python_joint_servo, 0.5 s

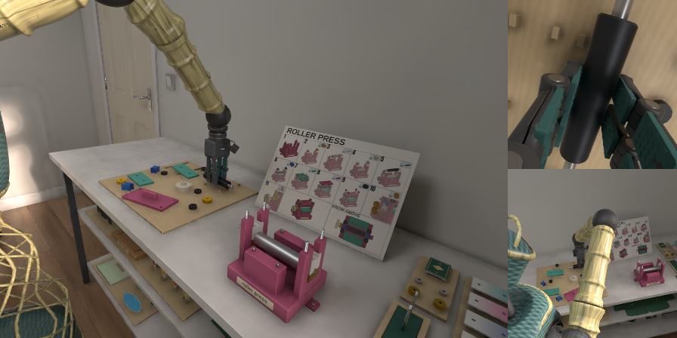R joints 120 -1 33 85 -39 -47 107, 799 62 55, -1 -1 -100, -86 -51 1, 29. Torso joints 618. Base. Camera 634 -856 442, 30 89 -35, 95 -29 7
arm.servo_j([2.094, -0.017, 0.568, 1.485, -0.689, -0.819, 1.874])
arm.gripper.move(0.029)
torso.move(0.618)
base.move(0.000, 0.000, 0.000)

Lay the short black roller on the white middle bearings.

arm.servo_j([2.192, 0.165, 0.543, 1.566, -0.718, -0.879, 1.766])
arm.gripper.move(0.015)
torso.move(0.617)
